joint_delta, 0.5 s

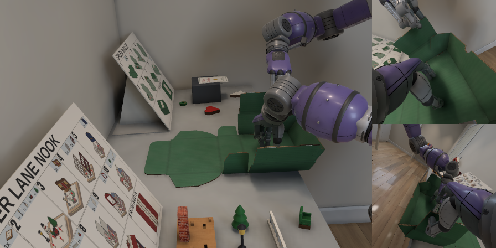R joints 68 54 -48 111 95 -59 -41, 447 -110 904, 4 20 -98, 19 96 20, 28, tips 16 17 107, 16 77 107, 6 44 74, -10 40 66. L joints 67 20 -48 84 65 -70 -43, 504 -5 797, 2 0 -100, -13 99 0, 64, tips 15 -7 124, 23 -86 125, 6 -85 125, -10 -40 65. Torso joints 422. Base. Camera 707 864 1273, 2 -92 -40, -100 1 -7

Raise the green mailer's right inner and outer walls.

R512409448478402505553500t499500500i500500500m500500500r500500499 L491500498486502509486499t501499500i500500500m500499500r500500499
